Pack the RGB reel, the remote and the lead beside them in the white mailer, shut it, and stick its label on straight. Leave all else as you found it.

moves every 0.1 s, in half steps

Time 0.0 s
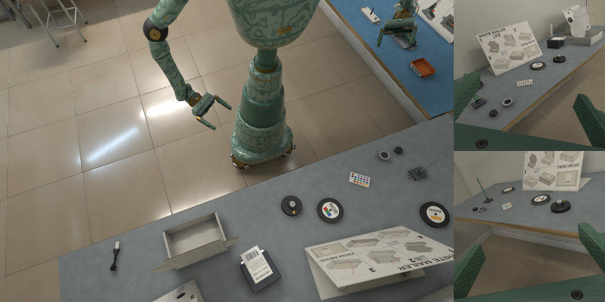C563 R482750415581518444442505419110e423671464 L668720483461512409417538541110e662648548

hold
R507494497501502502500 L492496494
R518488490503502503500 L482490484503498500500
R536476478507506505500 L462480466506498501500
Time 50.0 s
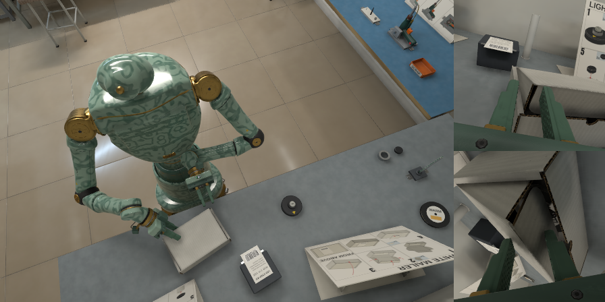C563 R436775298566570473472557577037e337767338 L465772326536508407407497463026e514763398

R500500503519500508500
R499500506526500510511
R498502510529500510500
R494510515525500508512
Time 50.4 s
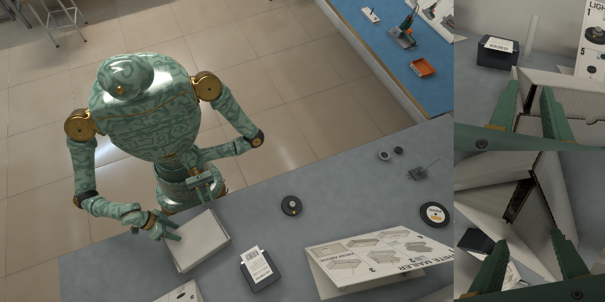C563 R435776299562577486469541586062e339763333 L465772326536508407407497463026e514763398

R492526519515500506500
R491540520504500502500 L500498503
R491546515498500501500
R495538507496500501500
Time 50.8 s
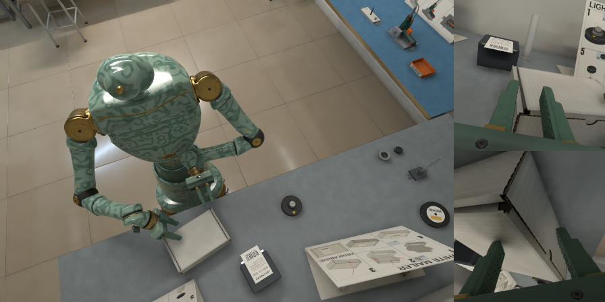C563 R434783302561578488468538587062e338765335 L465771326536508407407497463026e514763398

R498526501497500500500e499516521
R498520501e500514516
hold
hold
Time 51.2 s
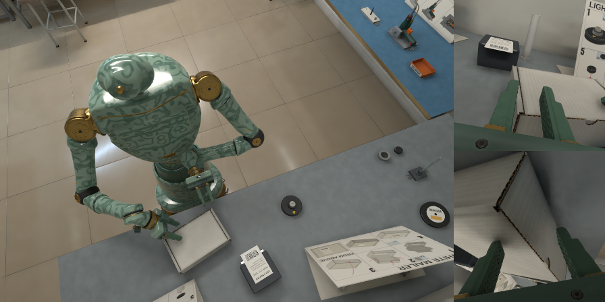C563 R434785302562577486469541586063e337767338 L465771326536508407407497463026e514764398

hold
R494496502 L512496493500498510500
R490474503503500503500 L530494483501498520504
R486438501498496504500 L553490473501498533500
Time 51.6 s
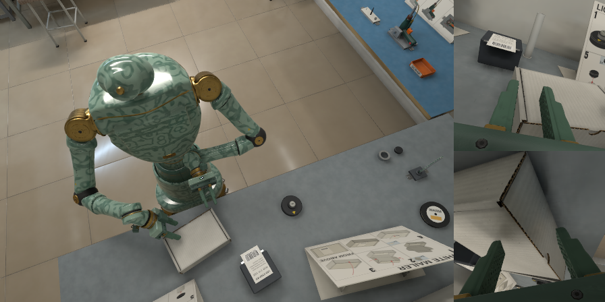C563 R432782303561578487468540586062e336766337 L469771323536512408408488462030e516762399

R483412498491490505506 L573486466499496547508
R485422491481476508500 L585482459500496557500
R490446485470464511505 L588482456501496558504e566430524
R495464481466458512500 L588480456503496557500e561424525
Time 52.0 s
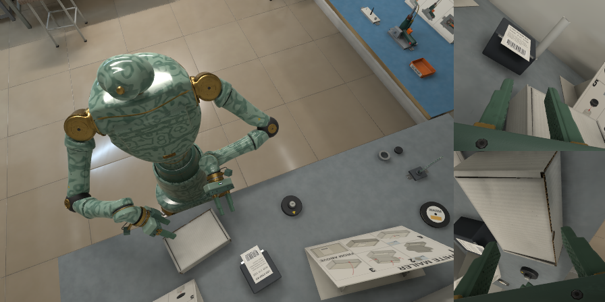C563 R430768301559580485450550571073e335758328 L486767314531527409421453460038e528751403

R498472481465456513504 L587480458501496556503e552428530
R499476480466458515500 L585480459500496557500e544432531
R499476480465458513505 L584480457501496558504
R499476480465458513500e511484486 L586480456501496558500
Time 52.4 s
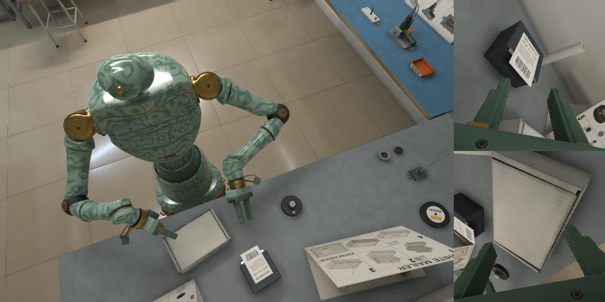C563 R429763297555581482427558537082e337752324 L504763305520539410448426457045e538736409

R498476481465458513504e510486487 L584480457503496557503
R499476480465458513500e510484487 L584480460501496556500
R499476480465458513505e507484487 L578480462502496553500
R499476480465458513500 L560484469502498540500
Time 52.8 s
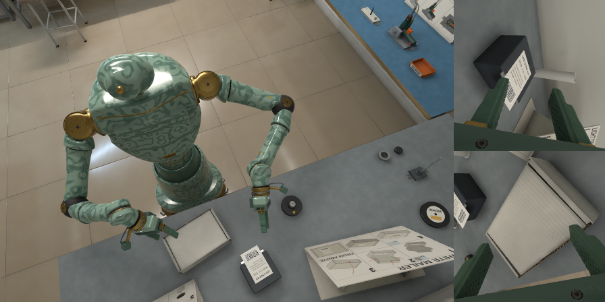C563 R429758292553582478416554497091e338749321 L521759296506545411482413455048e542727412

R499476480465458513504 L540488480500498526500
R499476480465458513500 L519496492500500513500
R498476481465458513505
R498476481465458513500 L500500500500500500500
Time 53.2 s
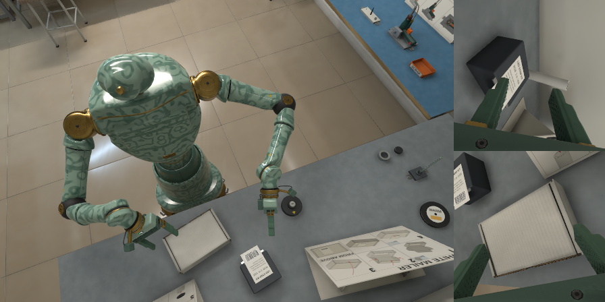C563 R429753288552581473418539459100e339746318 L524758294502546411489412455048e543724412

R499476480465458513504
R499476480465458513500
R500476482465458513505e506496498
R500476482466460512500
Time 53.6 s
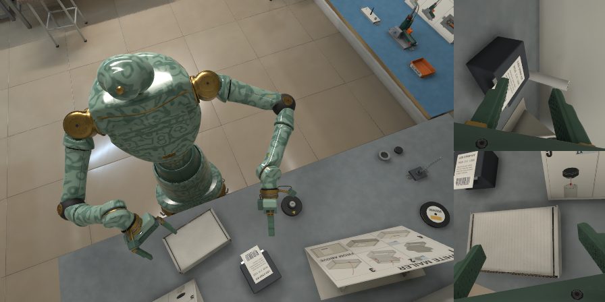C563 R429748284553579469433517428109e340743317 L524758294502545411489412455048e543725412

R500478482468462511500
R499482486474470509500
R499488493484480505500
R500492497491490502500
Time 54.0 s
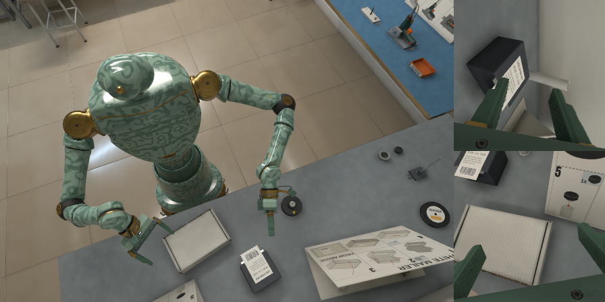C563 R429745281555577467448501415109e340742316 L524758294502546411489412455048e543725412

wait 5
L498498501
hold
hold
hold
L492506499499498506500
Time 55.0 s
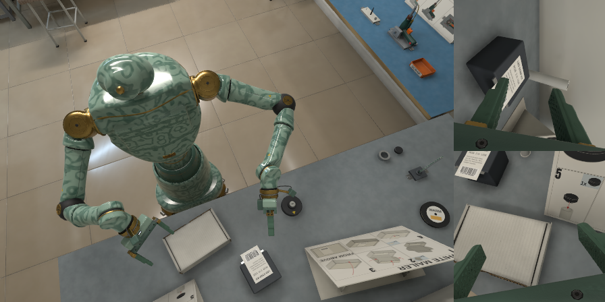C563 R429745281555576466448500415109e340742316 L524758294502545411489412455048e543725412

L481516495499494511500
L463532489498488520500
L452546485499486527500
L445554480500484531500
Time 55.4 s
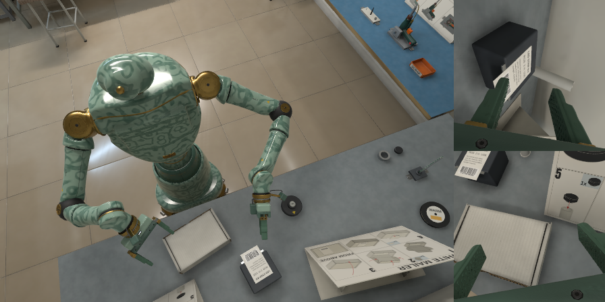C563 R429745281555576466448500415109e340742316 L516766291502545411507411455048e540731409

L446554475500484531500
L459548466499488521500
L477540459499492511500
L491528461499496506500
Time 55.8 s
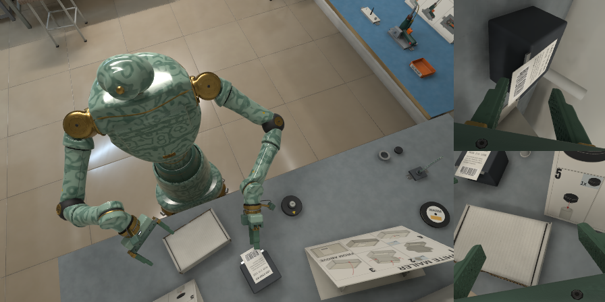C563 R429745281555576466448500415109e340742316 L509775284502546411524413456048e533742401

L499516470
L502506483
hold
hold
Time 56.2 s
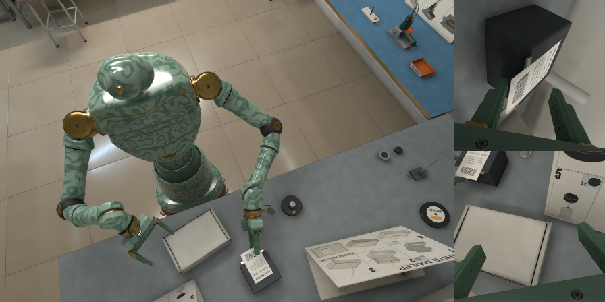C563 R429745281555576466448500415109e340742316 L509777280502546411524413456048e531743397

L498498501500500500460
L498500501500500500460
L498500501500500500460
L503498495499500498485
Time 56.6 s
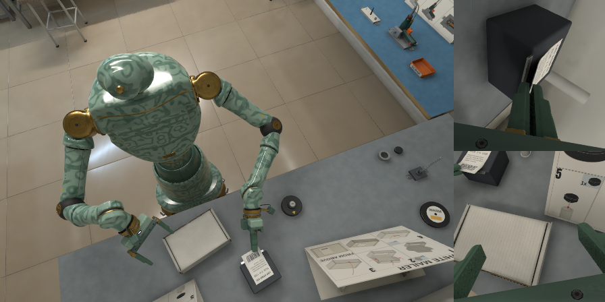C563 R429745281555576466448500415109e340742316 L509777281502546411524413456000e531744398

hold
hold
hold
L498484504
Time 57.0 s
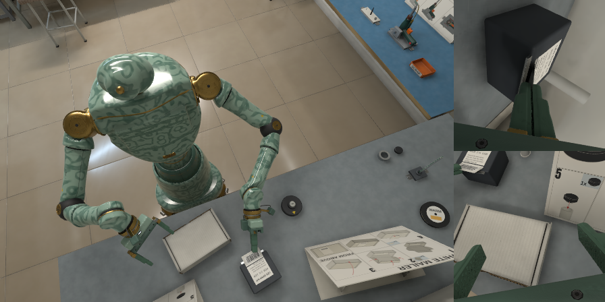C563 R429745281555576466448500415109e340742316 L509777280502546411524413456000e531744397

L495464509
L491432518
L483412524
L455424524
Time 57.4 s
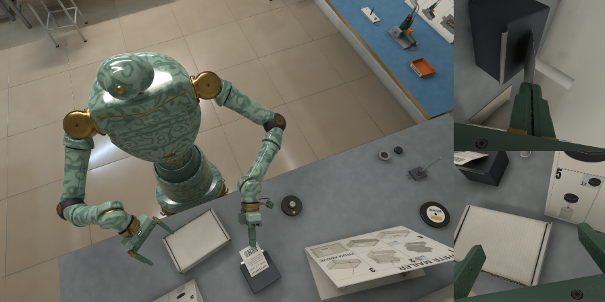C563 R429745281555576466448500415109e340742316 L506763284502545411523413456000e534739399

L424448523500498500500
L401472521
L393490520500496500500e467532462
L387498520e459538456
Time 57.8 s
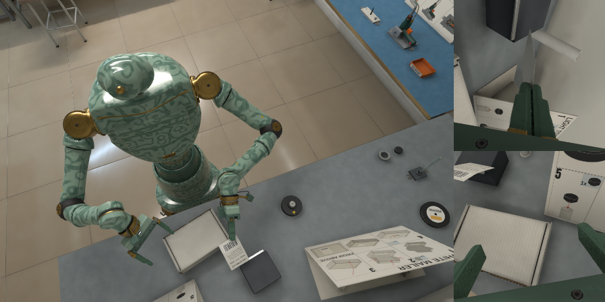C563 R429745281555576466448500415109e340742316 L485758289504546411525413456000e530742394

L390498520e449542454
L388500521500498500500e439546454
L391502522500496500500e429546454
L393506520500496500500e422546458
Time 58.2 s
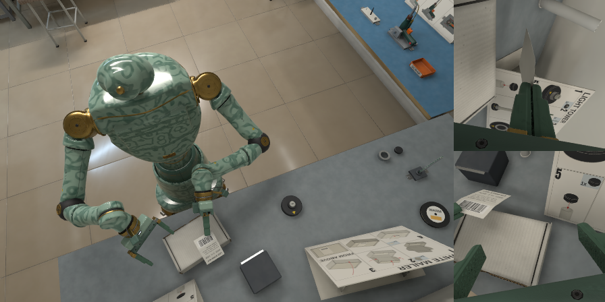C563 R429745281555576466448500415109e340742316 L463759294506546411526413457000e518751385

L401510518e423544465
L423510513500498500500e439534475
L449508510e457522486
L477504506e479510494
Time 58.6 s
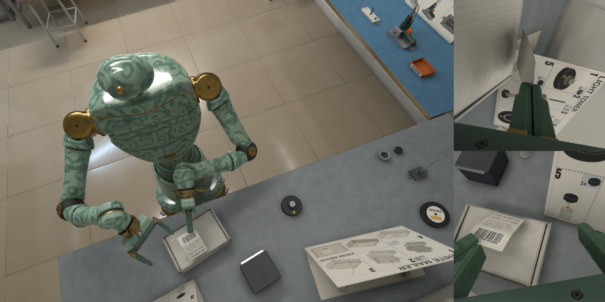C563 R429745281555576466448500415109e340742316 L448761297507546411526414457000e505759380

L493500503e494502499
L500500500
hold
L500502503
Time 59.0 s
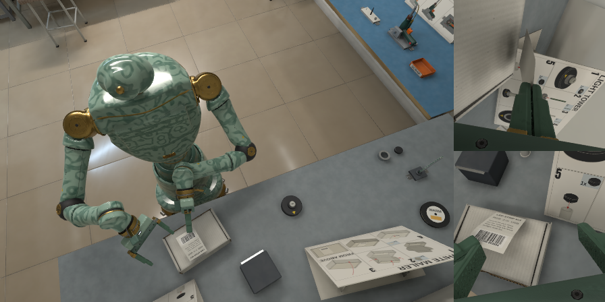C563 R429745281555576466448500415109e340742316 L448761297507546411526414457000e504759380

L495508509500498500500
L490522516499496498500
L486542521
L488560523500498500500
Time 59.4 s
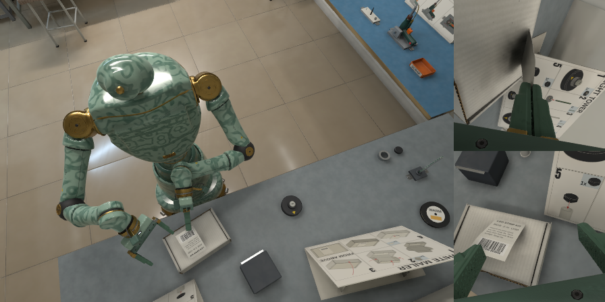C563 R429745281555576466448500415109e340742316 L446767300509546411526413458000e502762382

L488560520
L491552515
L493540511e502506512
L495530509e502504506
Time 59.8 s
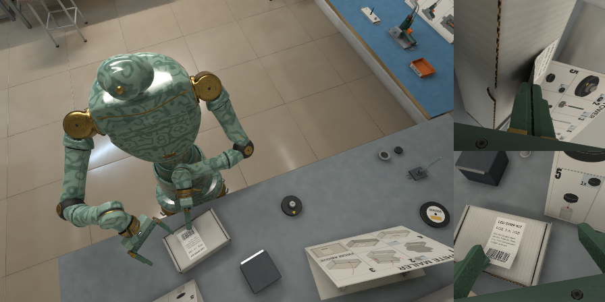C563 R429745281555576466448500415109e340742316 L445778303509546411527413458000e502765386

L498516507e501502504
L498506504e500502503
hold
hold
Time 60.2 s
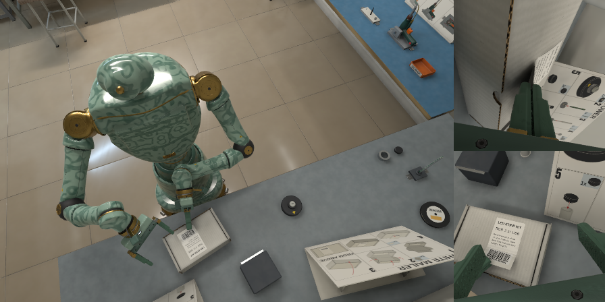C563 R429745281555576466448500415109e340742316 L444779303509545411527413459000e502765387

R510512502501498502490
R524526504501496502460
R545550507501494502500
R560570508501490502467
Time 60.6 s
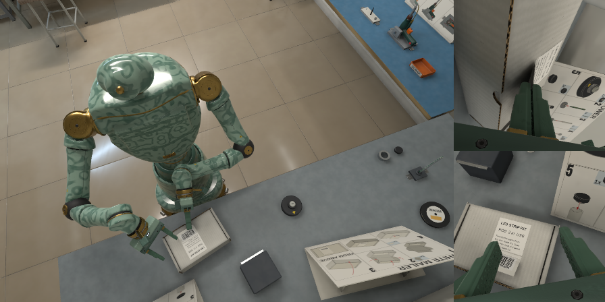C563 R436753282555577469451500413054e344745317 L444779303509545411527413458000e502765387

R570580510500488503500e555544523
R573582510500488503470e559542524
R573582510501488502500
R566580511501490502492
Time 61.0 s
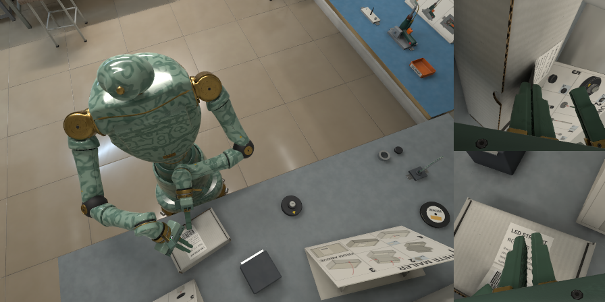C563 R451770283556579475459501409000e356753321 L444779303509545411527413458000e502766387

R550568511498492501500
R534556511
R520540509499498498500
R511528507
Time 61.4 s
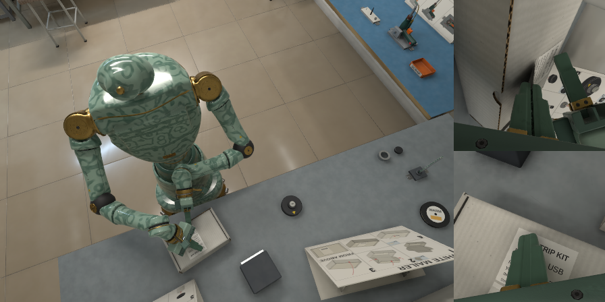C563 R458780285557579476462500408000e362756325 L444779303509545411527413458000e502765387

R504516505
hold
hold
L498496501501500502516
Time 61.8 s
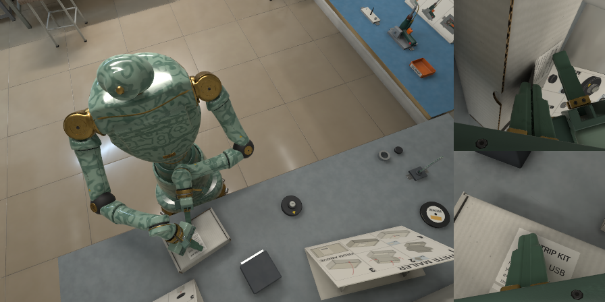C563 R458781285557578476462499408000e362757325 L444779303509545411527413458000e502765387

L501492504
L504486517
L513484538
L544482551e548490541
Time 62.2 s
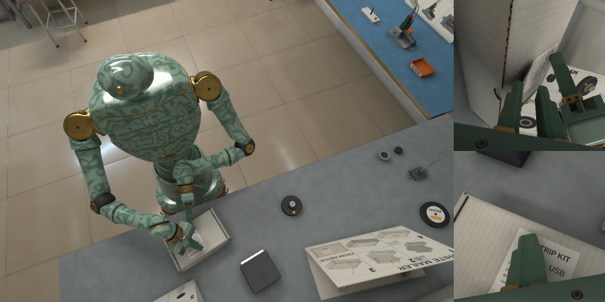C563 R458781285558578476462499408000e362757325 L446777308509546411527413458016e503766389

L577484553500502500500
L593488548
L591494539500502500500
L560504523
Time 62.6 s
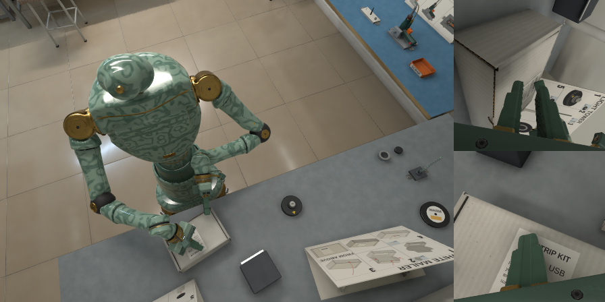C563 R458781285557578476462499408000e361757326 L464775317507546411526413458016e520759401

L530514512
L510518502
L504516499
L502510499
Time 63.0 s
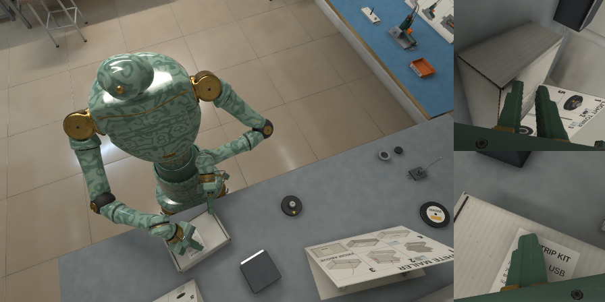C563 R458781285558578476462499408000e362757326 L466778318507545411526413458016e523757405

L500508500
hold
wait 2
R501508502
R500508500
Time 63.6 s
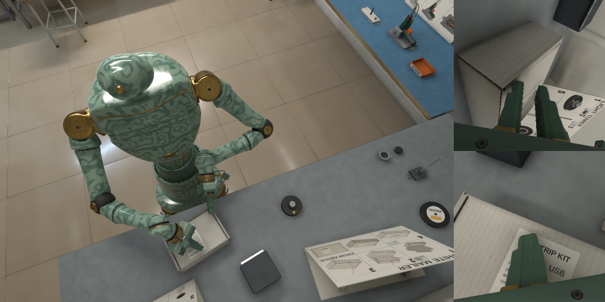C563 R458781285557578476462499408000e362757326 L466778318507545411526413458015e523757405

R491508495
R479508486
R471508480
R465508477e482502500
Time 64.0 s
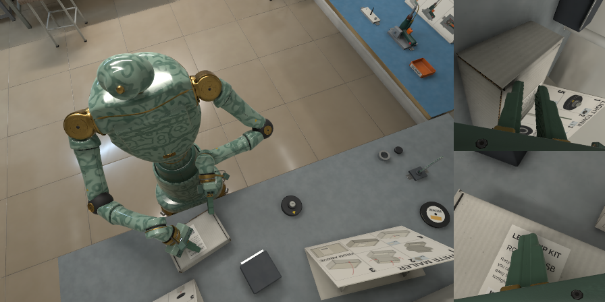C563 R455781283558578477462500407000e359757325 L466778318507545411527413458015e523757405

R465508477
R468506480
R477500493
R489494514
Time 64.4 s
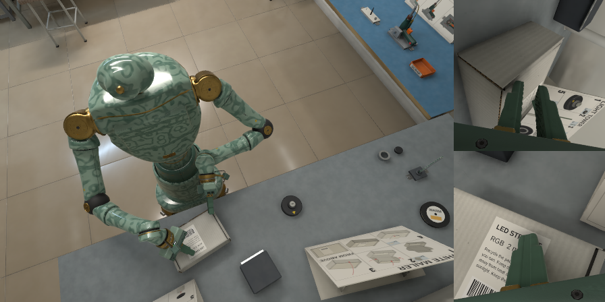C563 R449780281558578476462500408000e355757325 L466778318507545411526413458015e523757405

R505490545
R522494565
R525504559
R521510545
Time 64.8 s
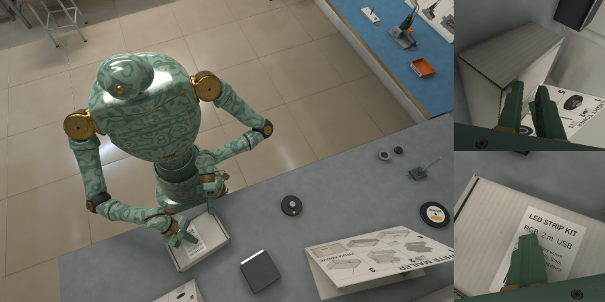C563 R453780292557579476462500408000e356759327 L466778318507545411526413458015e523757405

R513512526
R502510509
R487506493
R475508485
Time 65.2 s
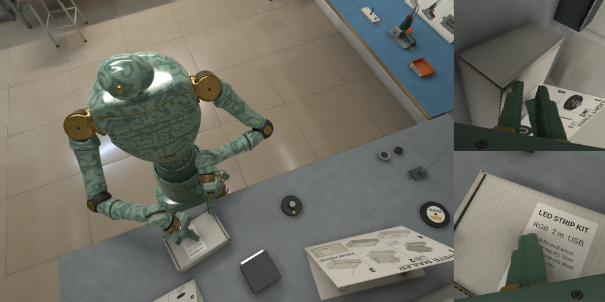C563 R453781294558578476462500408000e356760328 L466778318507545411527413458015e523757405

R465508477e474502500
R460506473 L503506500502500499500
R459508472
R461506475
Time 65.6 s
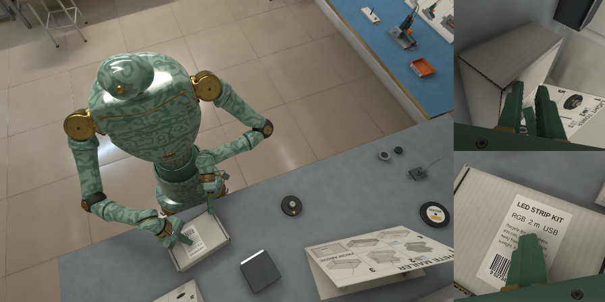C563 R446781290558578476462500407000e350760328 L466778318507545411526413458015e523757405

R475500492
R489494512
R508490542
R522492562
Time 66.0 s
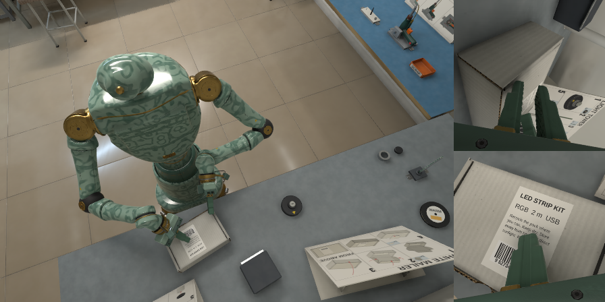C563 R445780295557578476462500408000e348760328 L466778318507545411526413458015e524757406

R526502561
R521510545
R510514525e510514515
R502510509
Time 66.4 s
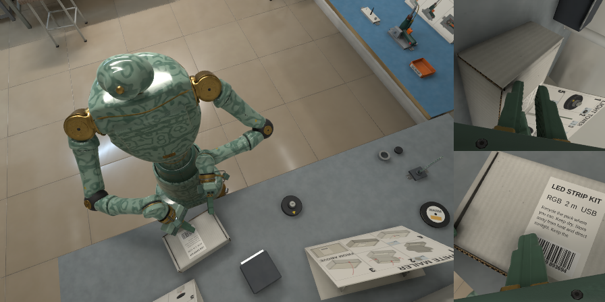C563 R449781303557578476462500408000e351763331 L466778318507545411526413458015e524757405

R488506492
R475506482
R464506475
R460506473
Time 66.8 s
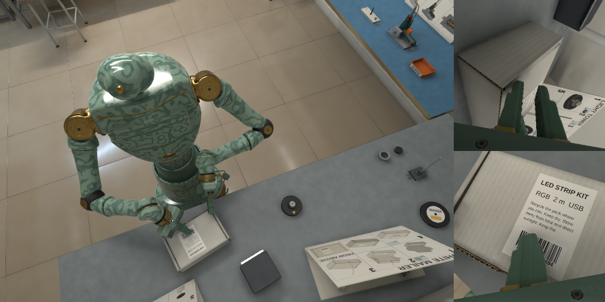C563 R445781300558578476462500407000e347762331 L466778318507544411526413459015e524757406

R460506473
R463506473
R475506482
hold
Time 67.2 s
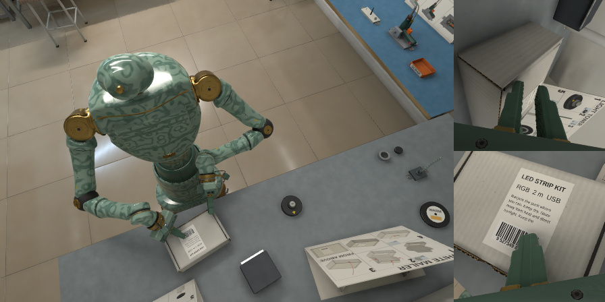C563 R439781297558578477462501407000e341761330 L466778318507545411526413458015e524757406

hold
hold
R513500487
R531494478
R550492470e555494486
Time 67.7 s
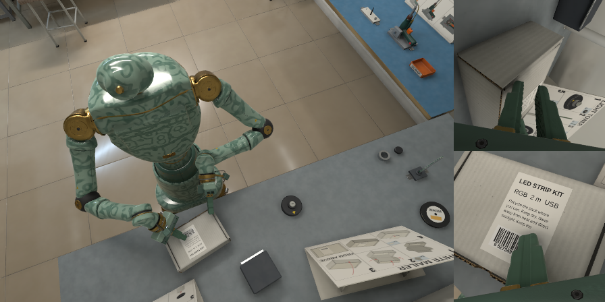C563 R442781294557579476462500408000e345760329 L466778318507545411526413458015e523757406

R553496470e561494489 Le503494495
R542504476
R525510483
R508510491
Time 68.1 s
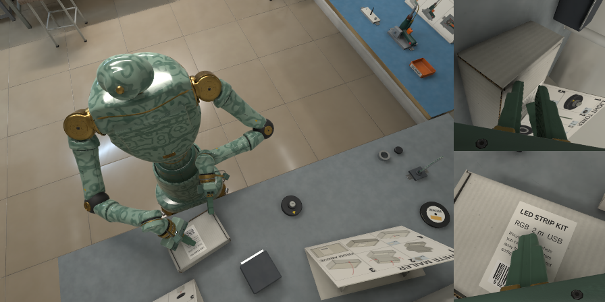C563 R450781289557579477462500408000e354759327 L466778318507545411526413458015e524756405

R502510499
R492510512
R481510528
R474512541
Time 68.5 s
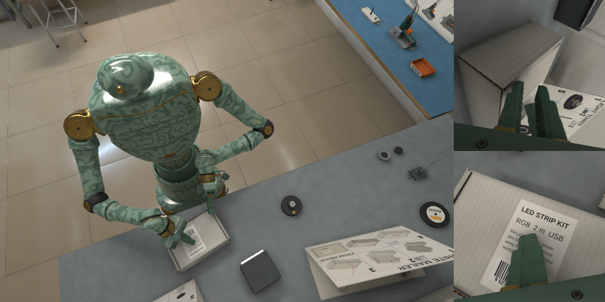C563 R449781292558578476462499408000e352760328 L466778318507545411526413458015e524756405

R473512543
R474512541
R476512537
R485512525
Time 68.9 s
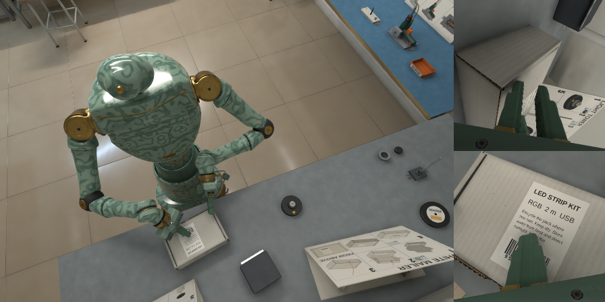C563 R444781299558578475462499408000e346762330 L466778318507545411526413458015e524756405

hold
hold
hold
R497498505 L500490500
